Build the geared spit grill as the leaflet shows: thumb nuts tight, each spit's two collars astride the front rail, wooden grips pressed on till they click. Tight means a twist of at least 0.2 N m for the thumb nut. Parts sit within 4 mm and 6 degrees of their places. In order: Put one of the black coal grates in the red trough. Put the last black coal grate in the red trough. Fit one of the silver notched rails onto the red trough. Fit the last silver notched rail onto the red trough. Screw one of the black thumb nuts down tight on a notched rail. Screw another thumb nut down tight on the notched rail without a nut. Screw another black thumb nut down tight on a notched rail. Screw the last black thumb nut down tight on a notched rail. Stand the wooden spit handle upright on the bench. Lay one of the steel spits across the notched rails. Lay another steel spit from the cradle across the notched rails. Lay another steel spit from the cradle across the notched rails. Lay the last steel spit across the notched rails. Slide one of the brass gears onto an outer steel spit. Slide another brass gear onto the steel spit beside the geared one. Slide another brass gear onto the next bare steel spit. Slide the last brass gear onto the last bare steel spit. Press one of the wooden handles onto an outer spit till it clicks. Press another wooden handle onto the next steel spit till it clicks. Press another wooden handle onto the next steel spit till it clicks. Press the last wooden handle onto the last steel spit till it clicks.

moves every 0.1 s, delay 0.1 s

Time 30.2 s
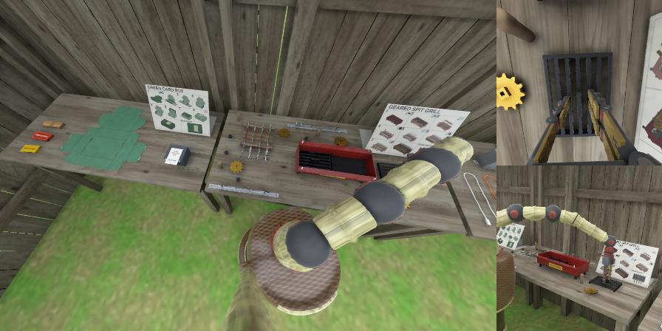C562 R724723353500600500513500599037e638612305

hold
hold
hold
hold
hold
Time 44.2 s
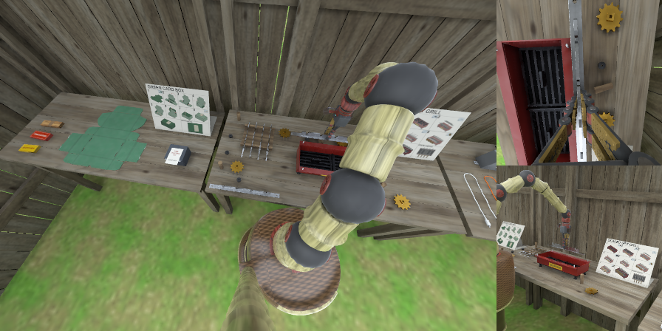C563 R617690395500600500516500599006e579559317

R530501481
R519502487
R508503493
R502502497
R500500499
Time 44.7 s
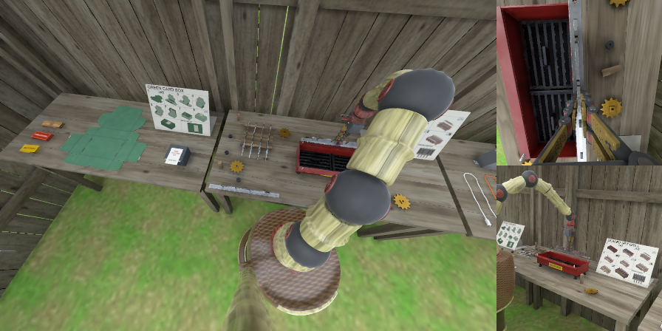C562 R629693388500600500516500599006e584561316

hold
hold
hold
R498497499501501500500
R498499499
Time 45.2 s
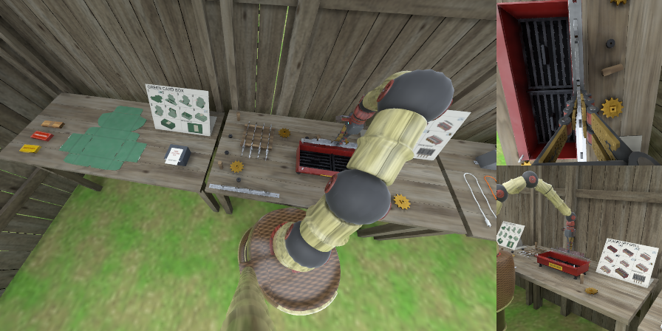C563 R630694387500600500516500599006e585561316

R499500499
R500499500
R499498500
R498497499
R498497498
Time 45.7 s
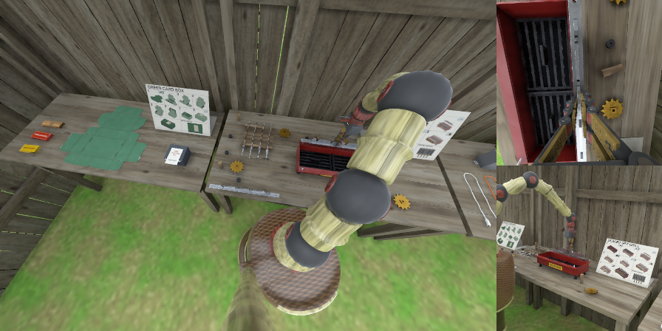C563 R630696388500600500516500599006e585562316

hold
R499497497
R500497498
hold
R501498499
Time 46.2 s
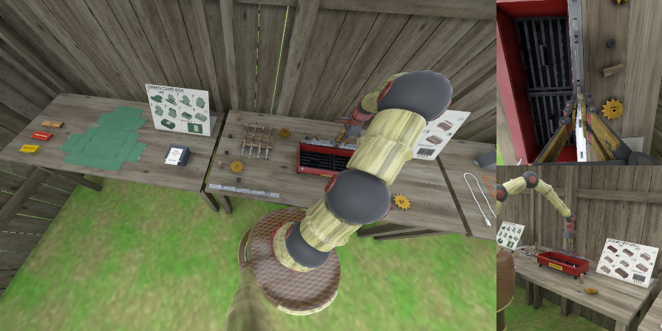C563 R629696387500600500516500599006e585562316

R500499500
R499500500
R498501500
R499501499
R499502498
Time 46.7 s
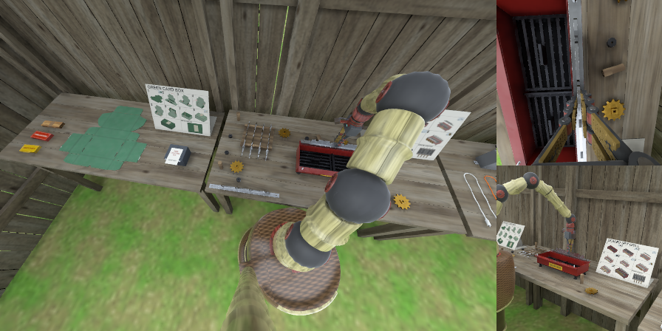C563 R630698388500600500516500599006e586563317

R499501498
hold
hold
hold
R499499499500500500522
hold
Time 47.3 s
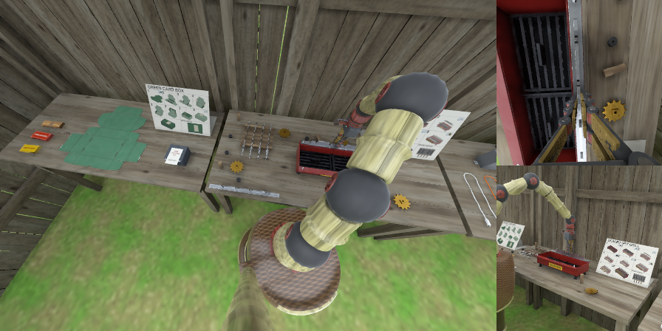C563 R630700388500600500516499599006e586564318

hold
hold
hold
R499499498
hold
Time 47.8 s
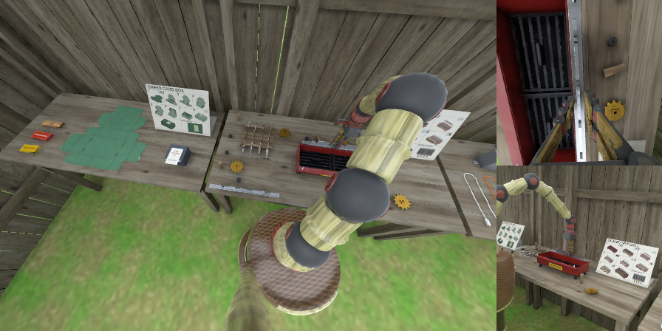C562 R630700388500600500516500599025e586564318

hold
hold
hold
R499492499
R499485499500500500510
R499475499500499500500
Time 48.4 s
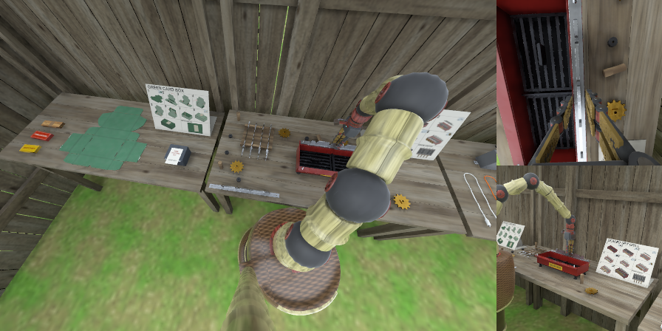C563 R630699388500600500516500599028e586564318

R498468498500496500500
R492464496500487500500
R481468490500478500500
R465481484499471500500
R453495478499467500500
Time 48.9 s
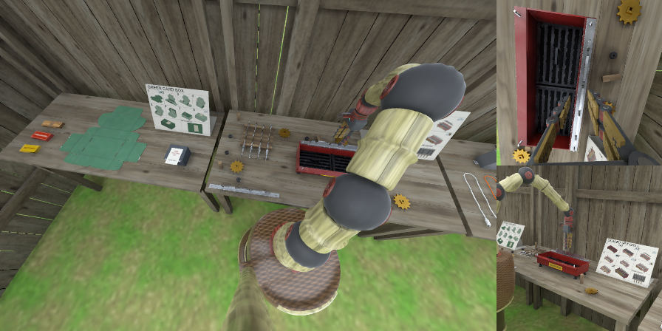C562 R625684385501600501494499600038e581556311

R446504476499465500500
R447506476500466500500
R448507476500466501500
R448508475500466501500
R447508476499466501500
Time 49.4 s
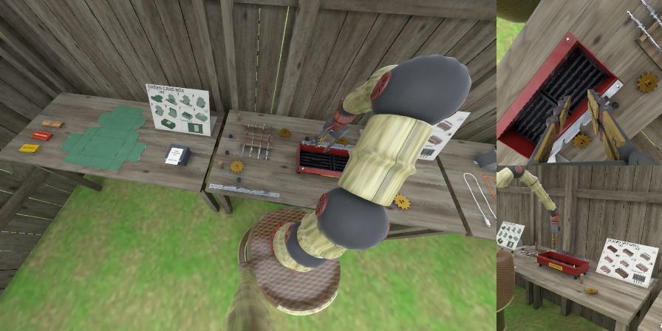C562 R599687374501600501438500578038e568548303

R446508476499466500500
R447508476500466500500
R447508476500466501500
R447508475499466501500
R447508476499466501500e481495495
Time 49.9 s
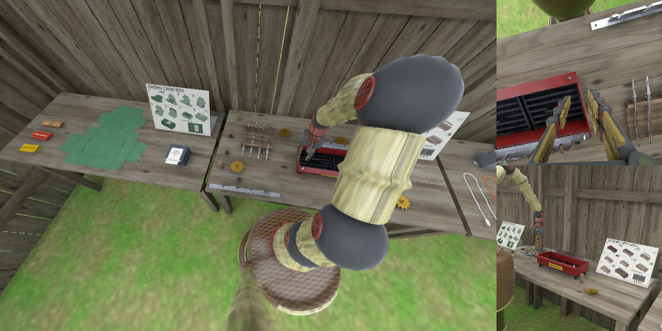C562 R572692362501600500404501529038e557543295

R447509476500466501500
R448509477500466501500
R448509476499466501500
R447508476499466501500
R447508477500466501500
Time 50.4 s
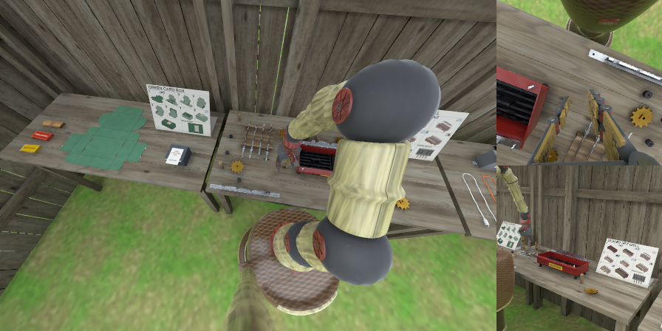C562 R545698350502600500405502468038e547542291

R447509476500466502500
R448508476499466502500
R448508477499466502500
R448508477499466501500
R449509476500466501500
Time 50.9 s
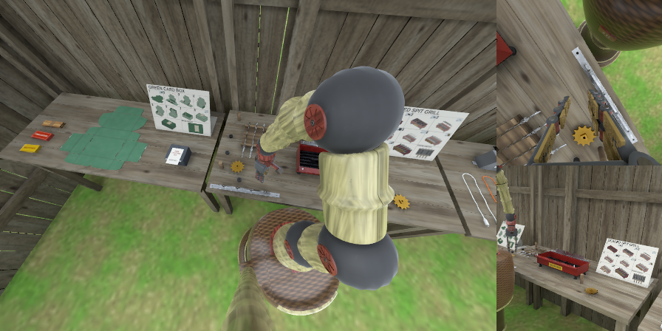C562 R518703338501600500441501420038e536543289

R453507479500469502500
R460506481499474502500
R471503488499481502500
R482502492499488502500
R492500497
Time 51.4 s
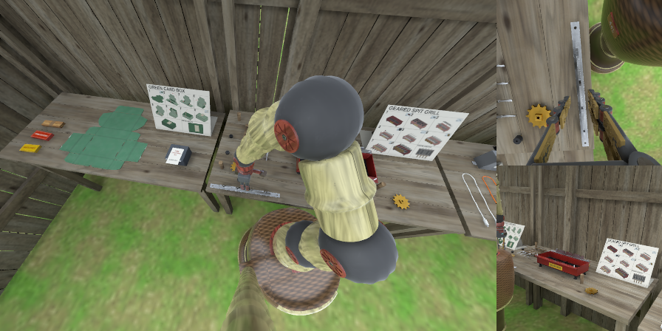C562 R499706329501600500483500401038e526545288

R498499499500499501500
hold
hold
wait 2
R502499500
R503499500
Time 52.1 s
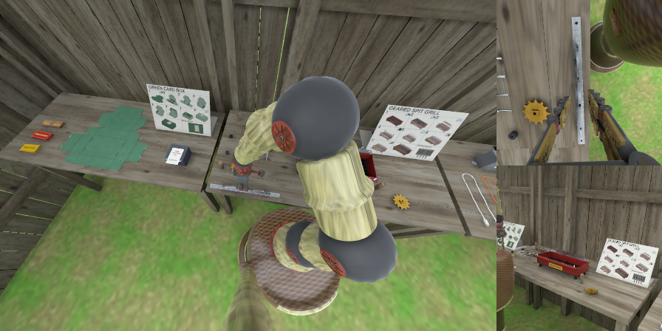C562 R497707329500600500485500401038e525545288

hold
hold
hold
R499512499
R498526500
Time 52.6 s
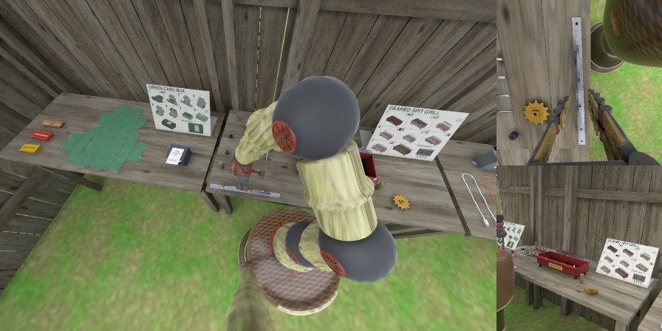C562 R497707329500600500485500401038e525545288

R498535499
R498533500
R500526499
R501518498
R502510498
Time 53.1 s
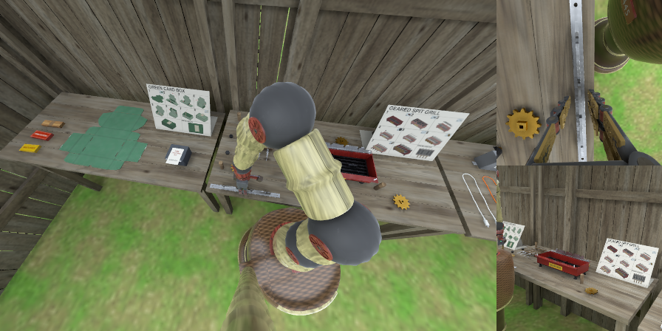C562 R496723329501600500485500401038e517555298

R501506499
hold
R501500499
hold
R501499499500500500462
hold
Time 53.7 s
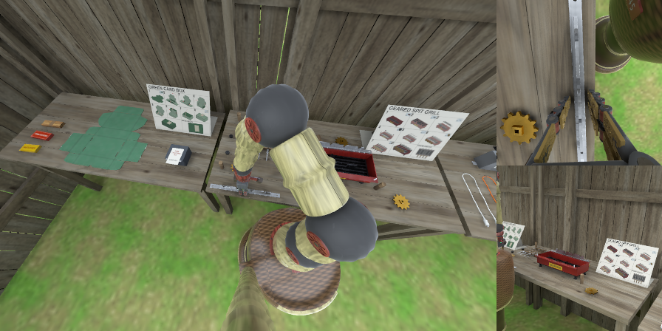C562 R496726329500600500485500401038e516558301

hold
hold
hold
hold
hold
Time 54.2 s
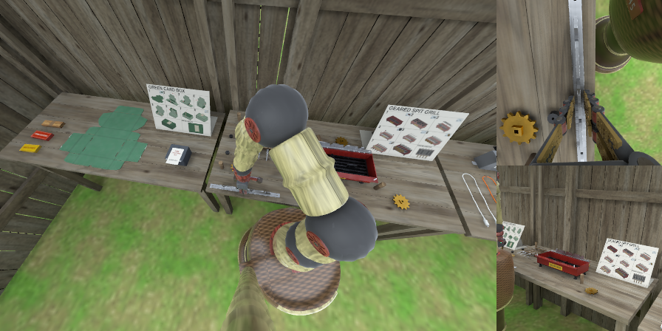C562 R496726329500600500485500401015e515558301

hold
hold
hold
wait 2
R501492499
R502485499
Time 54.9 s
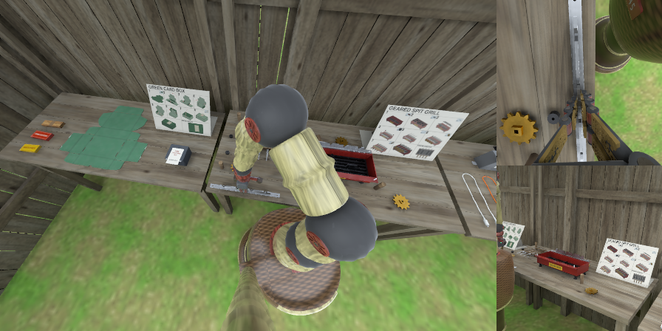C562 R496726329500600500485500401006e515558301

R502474500
R506465499
R517468501
R532478500
R546486501
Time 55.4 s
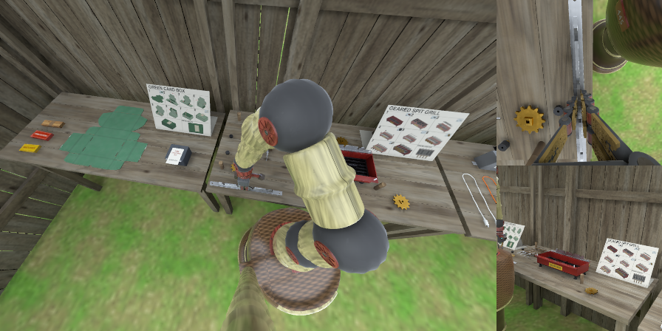C562 R499715329500600500486500401006e522550294

R554487502
R558488501
R558488500
R557488500
R557488501
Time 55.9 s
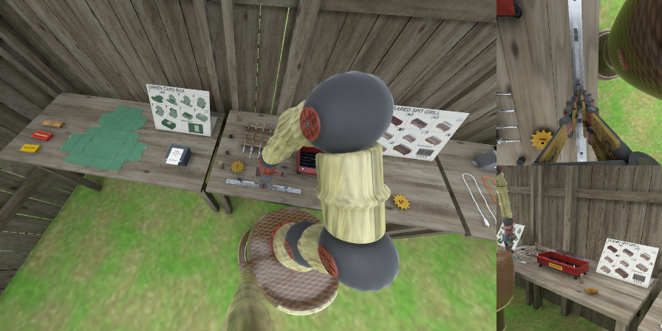C562 R525710330499600500486500401006e537545289

R557488502
R557488502
R558487502
R558488501500501499500
R558488501
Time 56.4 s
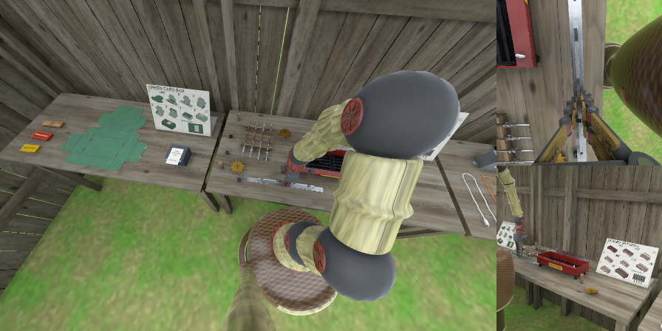C562 R553705331499600500486500401006e549542285

R557488501
R557487501
R557488501500501498500
R557488502
R557487502
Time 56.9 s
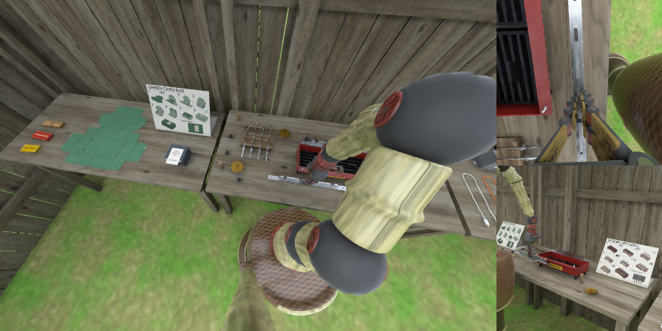C562 R582701331499600500485500401006e560541283

R557487501
R557487501
R557487501
R557487502
R557487501
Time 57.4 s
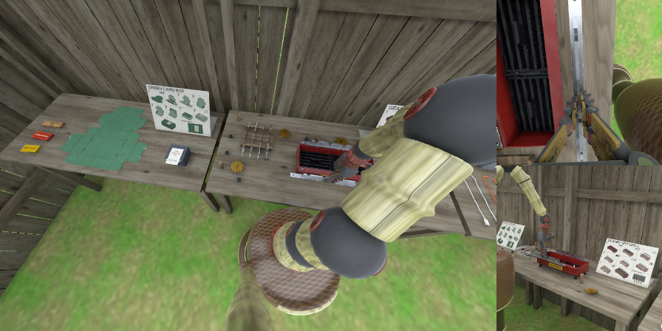C562 R610696332499600500484500401006e571543284

R556487501
R551488501
R544489501
R531491500
R519493500
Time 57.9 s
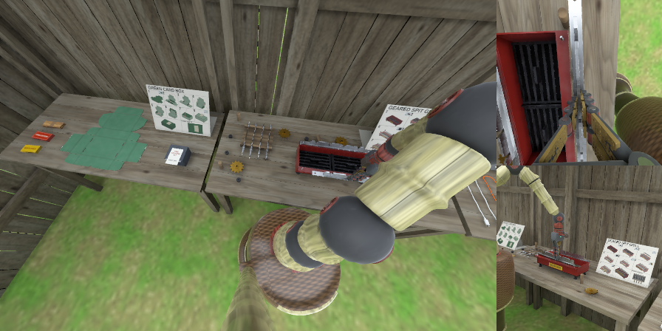C562 R636692333499600500484500401006e582546286

R508495500
hold
hold
hold
R500496499
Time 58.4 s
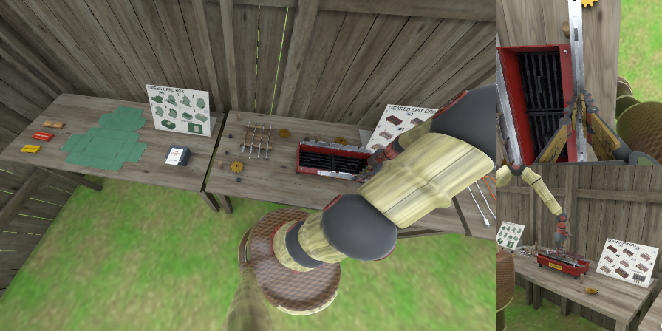C562 R641691333500600500484500401006e585547286

hold
R499495499
hold
hold
hold
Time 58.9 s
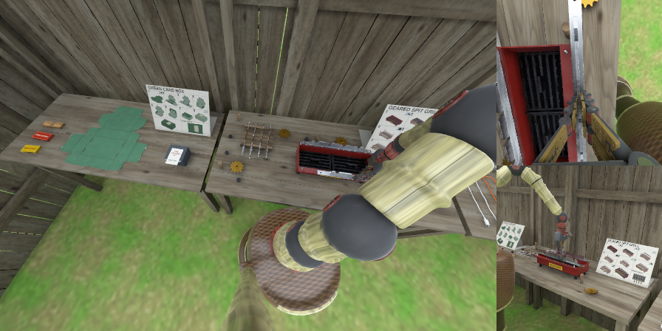C562 R641691333500600500484500401006e585547286

R485498506
R471500514
R460500520
R460500520
R468501516
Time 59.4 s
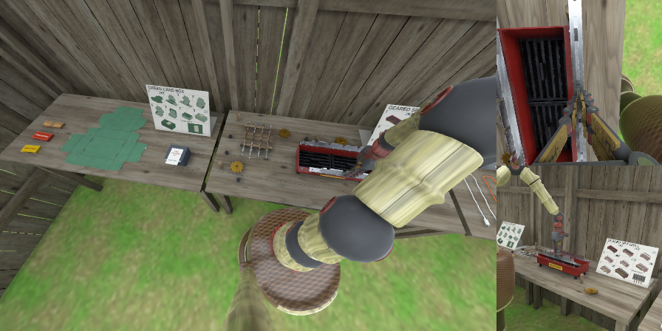C562 R630692340501600500484500401006e580546288

R478503510
R489503504
R496503500
R499500499
hold
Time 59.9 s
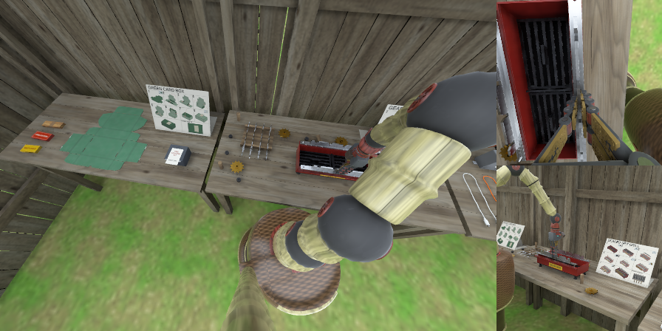C562 R622695344500600500484500401006e578546291

hold
hold
hold
hold
R500498499500501500500
R500500499
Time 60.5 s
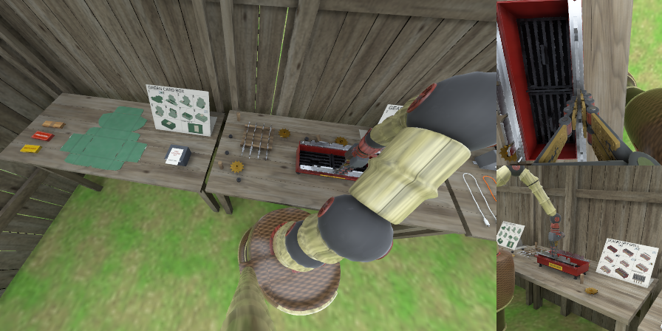C562 R622696344500600500484500401006e578547291

R500500499
R500499500
R499498500
R497498499
R498497498
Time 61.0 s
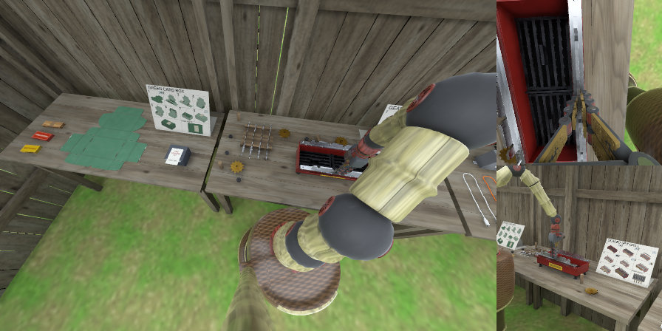C562 R622697344500600500484500401006e579548293

R498497497
R499497497
R500497498
R501498499
hold
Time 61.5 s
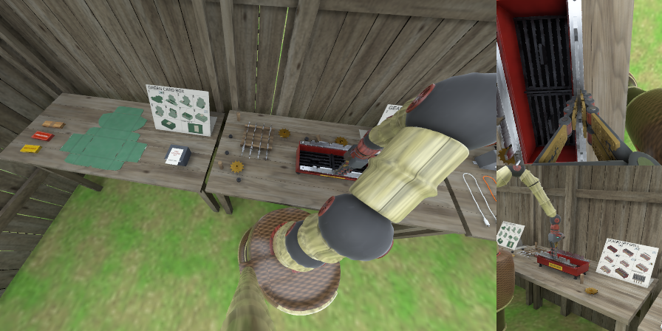C562 R622698343500600500484500401006e579548292

R500499500
R499500500
R498502499
R499502499
R499502499
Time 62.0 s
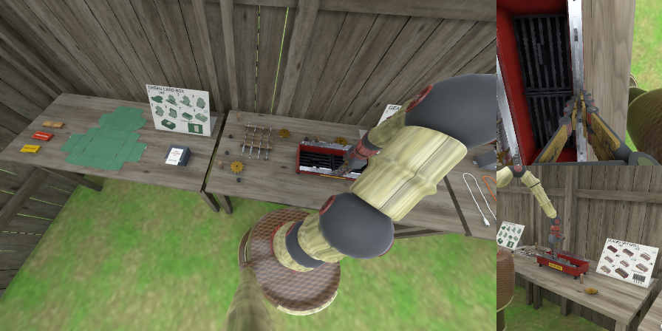C562 R622700344500600500483500401006e580549294

R499500499
R499499498
hold
hold
R499499499500500500522
hold
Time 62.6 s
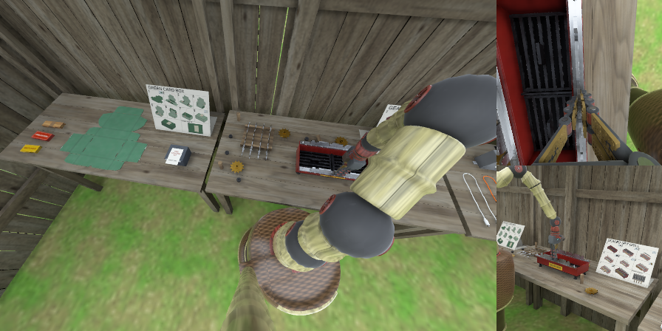C562 R622701344500600500484500401006e580549294

hold
hold
hold
hold
hold
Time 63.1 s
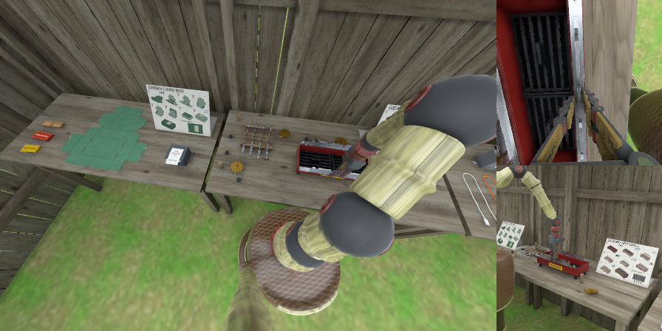C562 R622701344500600500484500401024e580550295

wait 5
R499498498
hold
hold
hold
R499493499
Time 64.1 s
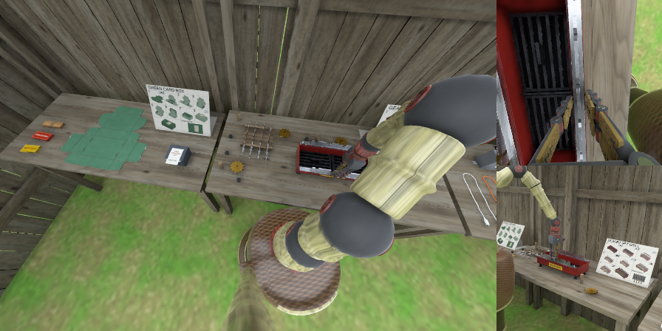C562 R622701344500600500484500401028e580549295

R499486499
R497476499
R493471498
R480474498
R465480497
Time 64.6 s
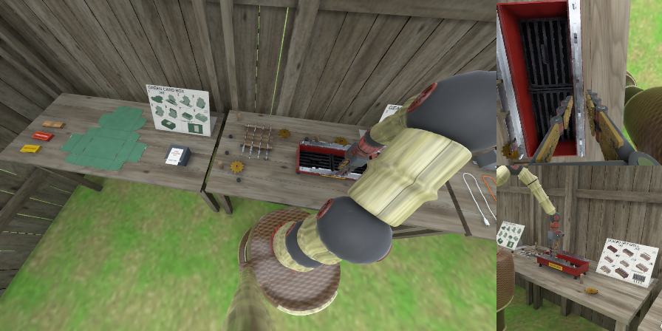C562 R620692344500600500483500401028e576545290

R452485497
R447486497
R444489496
R444493496
R444498496
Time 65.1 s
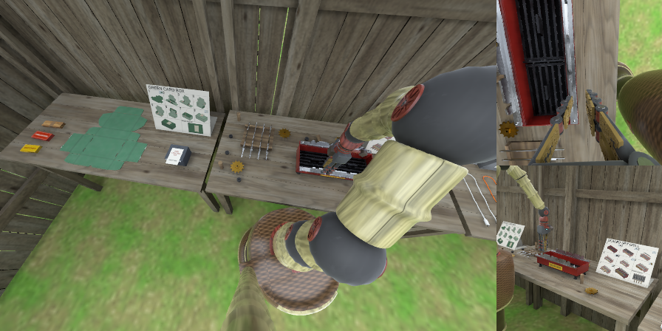C562 R596685343501600500483500401028e562539282

R443502496500499501522
R443506497500491501500
R444509497500481502500
R444511497500473502500
R445512496500468502500
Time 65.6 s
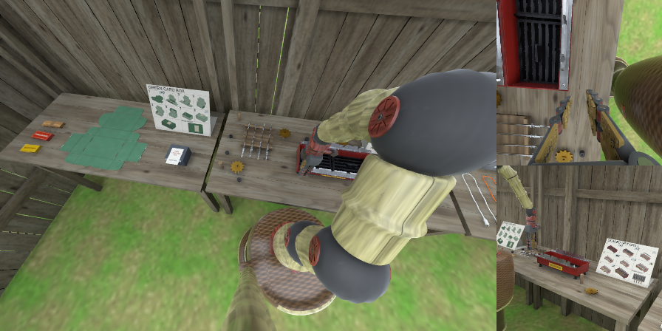C562 R568688341501600500500500400034e552537278

R445513496500465501500
R445513497501465501500
R445514497500465502500
R445514496500465502500
R445514497500465502500
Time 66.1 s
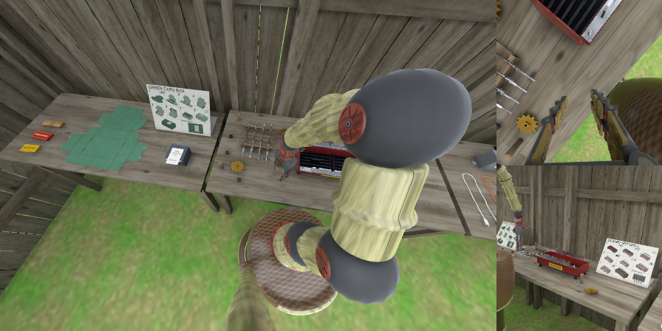C562 R540695340502600500557499418050e545539281

R445513497500465502500
R445513497500464502500
R445513497500464502500
R446513497500465502500
R447513497500466501500
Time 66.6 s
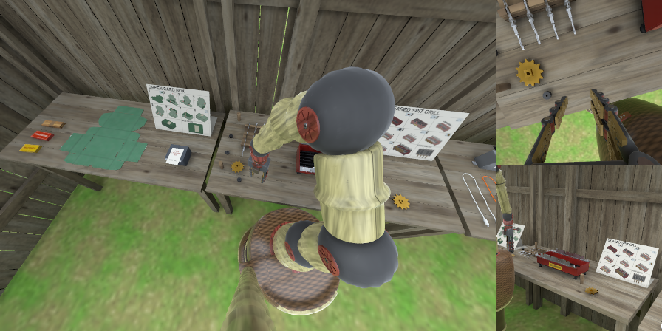C562 R512703338501600500594499466050e533543288

R451512497500468501500
R458511497500472502500
R470507498500480502500
R482504499500488502500
R492501499
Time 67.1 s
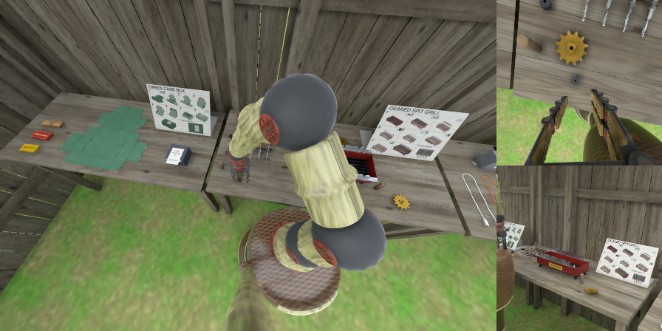C562 R491708337501600501599499512050e521548293

R498500499500498501500
hold
hold
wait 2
R503498500
hold
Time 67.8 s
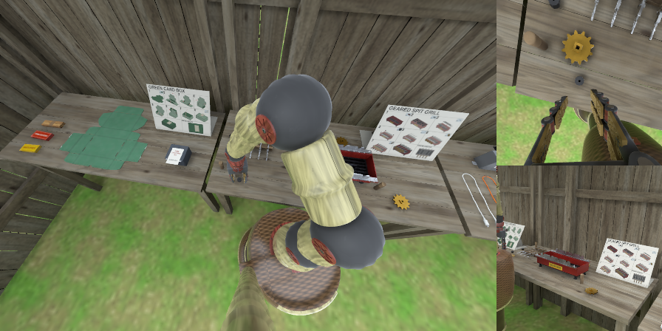C562 R490709337500600501599500515050e520549294

R503498500
hold
hold
hold
R499509508500503500500
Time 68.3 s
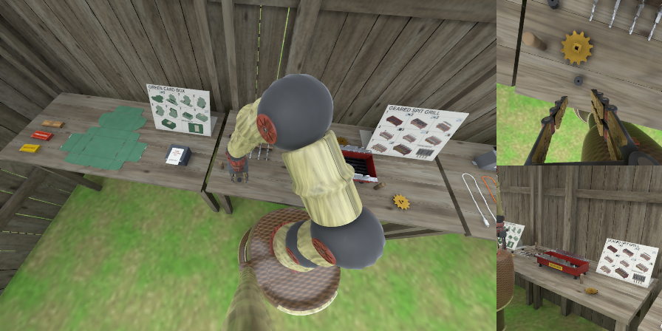C562 R490709337500600501599500515050e520548294

R498520517500506500500
R498529520499507500500
R499530516500506501500
R500525508501504501500
R501518501
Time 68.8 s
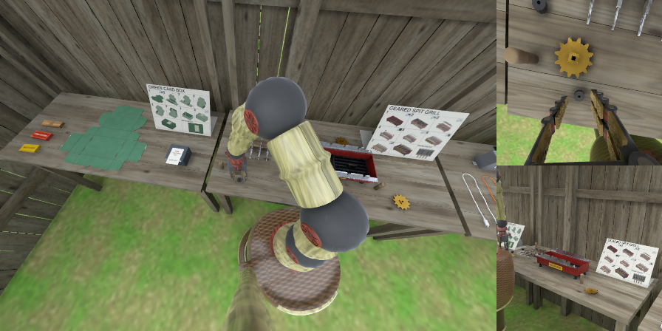C562 R489721344500600499600500506050e515557304

R501511498
R501507498
hold
hold
hold
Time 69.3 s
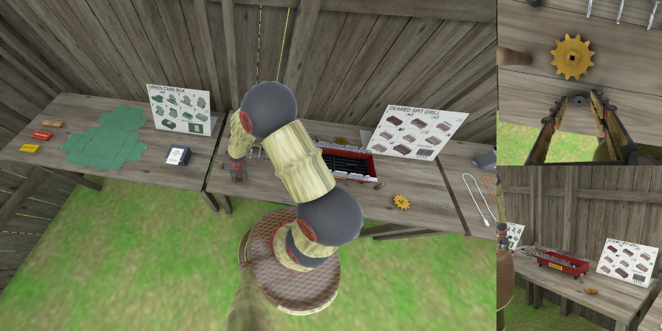C562 R489726345500600500600500505050e513561308

R502499499500500500460
R501499499500500500460
R501499499500500500460
hold
hold
R501498499500500500460
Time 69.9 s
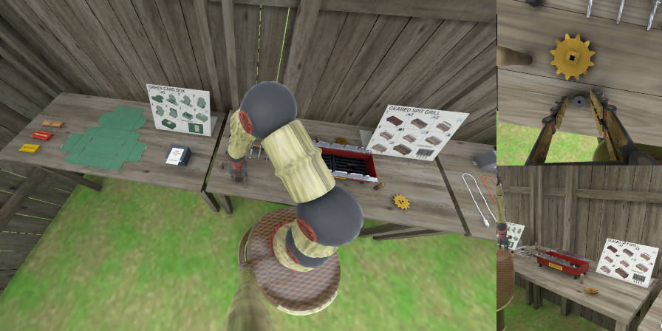C562 R489726345500600500600500505046e513561308

R501498500500500500460
R501498500500500500466
hold
hold
hold
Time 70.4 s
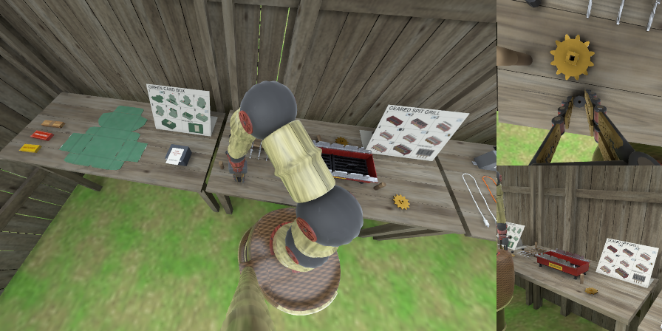C562 R489726345500600500600500505024e513561308

hold
R501492499
R503486499
R509480499500502500500
R519478500500505500500
R535478500500508500500
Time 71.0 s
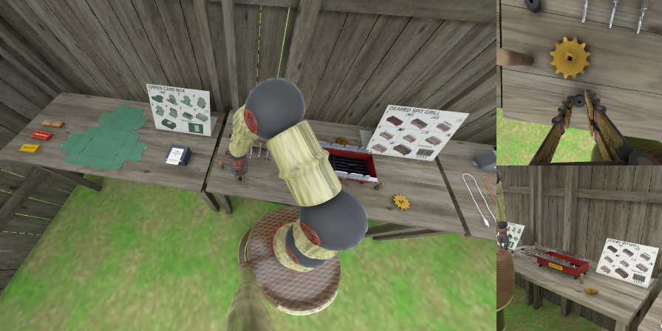C562 R491721345500600500600500504024e515558306

R549480500500511500500
R556482500500513500500
R558482501500513499500
R557482500500513499500
R557481500500513499500
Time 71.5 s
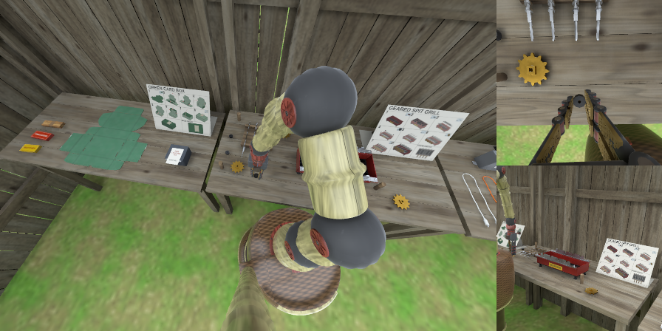C562 R516711346499600500599501483024e530550300

R557481500500513499500
R558481500499513498500
R558481501499513498500
R558482501500513498500
R558482501500513499500
